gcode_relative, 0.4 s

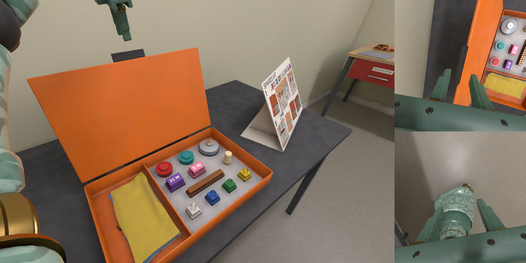R 336 -227 167, 0 1 -100, -24 -97 -1, 60. L 505 554 443, 17 16 -97, -31 -93 -20, 34. Base. Head 36 38. Camera 155 50 540, 64 46 -61, 58 -81 0

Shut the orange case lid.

T2 G91 G1 X1.5 Y4.1 Z-24.0
